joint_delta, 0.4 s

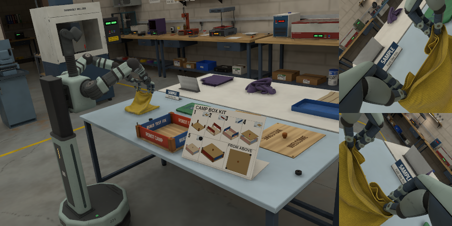R joints 116 19 50 83 30 -1 -37, 631 -61 947, 3 12 -99, 94 34 7, 0, tips 13 30 106, 19 43 106, 2 43 106, -11 39 103. L joints 118 22 48 85 29 -1 -37, 627 82 946, 2 -12 -99, -94 33 -6, 0, tips 12 -31 105, 14 -44 106, 4 -41 104, -11 -38 103. Torso joints 705. Base. Camera -827 -1928 1613, 62 71 -34, 72 -68 -10

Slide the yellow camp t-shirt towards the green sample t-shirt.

R441466483403463477473499t502527488i497485493m501491495r500500500 L439465486407461485473500t503476489i502515493m500504497r500499500
